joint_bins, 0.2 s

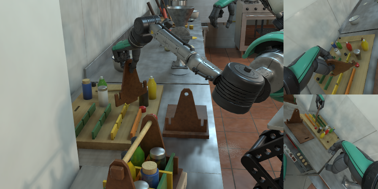R joints 99 63 -46 121 -73 87 -167, 385 -148 311, 5 6 -100, 63 77 7, 40, tips 15 19 124, 24 74 125, 6 75 125, -10 40 67, -21 39 60. L joints 77 96 -47 111 100 -60 7, 484 383 235, 18 -14 -97, -96 20 -21, 3, tips 15 -36 124, 24 -54 125, 5 -54 125, -10 -42 56, -22 -41 51. Torso joints 230. Base. Camera -195 1192 549, 57 -74 -36, -80 -60 -3

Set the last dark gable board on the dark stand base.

128 128 128 128 128 128 128 107 128 128 128 128 128 128 128 128 128 128 128 128 128 128 128 145 139 110 147 153 138 106 0 128 128 128 128 128 128 128 128 128 128 128 128 128 128 128 128 128 128 128
